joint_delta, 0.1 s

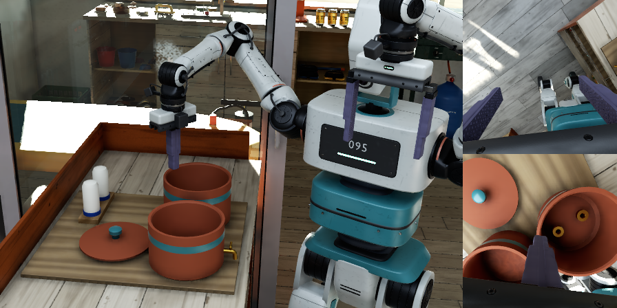R joints 33 131 -34 119 -58 80 -75, 254 -486 221, 0 0 -100, -98 21 0, 0. L joints 159 8 -140 56 -21 111 -151, 415 146 501, 0 0 -100, 0 -100 0, 128. Torso joints 386. Base. Camera 1486 490 945, -77 -49 -40, -55 84 3

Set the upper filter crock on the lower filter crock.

R498488472512477472506534 B500500500
